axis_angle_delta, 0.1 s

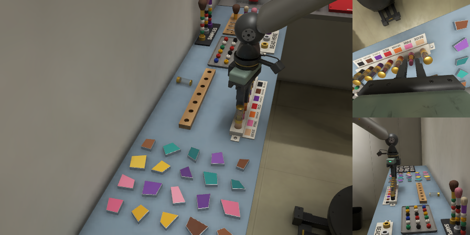R 592 196 80, 0 0 -100, 26 97 0, 21. Base. Camera 500 1000 689, 26 -72 -64, -95 -32 -3

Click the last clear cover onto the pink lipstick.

position: 0.0 0.0 0.7; rotation: 0.04 -0.96 -0.26 0.1
base: 0.0 0.0 0.0
